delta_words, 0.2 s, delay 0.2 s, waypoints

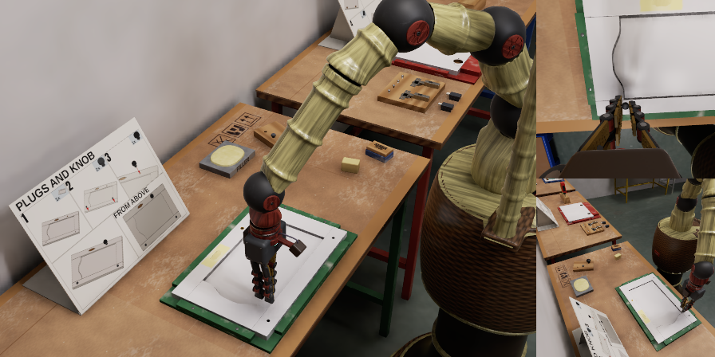R -15 1107 1080, 1 100 1, 52 -2 85, 13. Base. Camera 1189, -1 60 80, 100 1 0

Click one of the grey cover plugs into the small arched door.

R near 39 tipnear 1 close 6 B500500500
